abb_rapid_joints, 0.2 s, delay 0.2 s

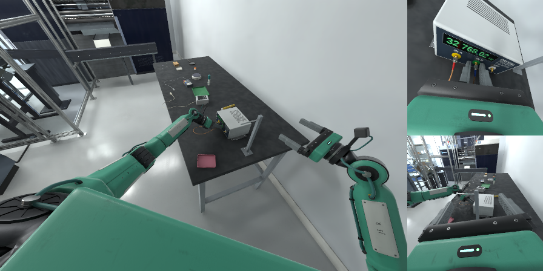R joints 11 35 -2 126 -102 47 -33, 564 -194 303, 64 77 -7, 77 -63 13, 110. L joints 44 19 -36 58 -94 55 -42, 784 109 40, 36 -77 -53, -75 -57 32, 20. Torso joints 716. Camera 131 22 656, 65 19 -74, 28 -96 0
T_ROB_R: MoveAbsJ [10.7,34.6,-2.2,125.8,-101.7,46.8,-33.2], vmax, fine, tool0;
T_ROB_R: g_MoveTo 110.0;
T_ROB_L: MoveAbsJ [44.4,18.7,-35.6,58.0,-93.9,55.4,-41.8], vmax, fine, tool0;
T_ROB_L: g_MoveTo 20.1;
Set_torso [716.3];

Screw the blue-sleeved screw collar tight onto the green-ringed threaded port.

T_ROB_R: MoveAbsJ [10.7,34.6,-2.1,126.0,-101.7,46.9,-33.0], vmax, fine, tool0;
T_ROB_L: MoveAbsJ [51.0,12.4,-29.8,34.9,-79.0,71.6,-39.5], vmax, fine, tool0;
T_ROB_L: g_MoveTo 0.1;
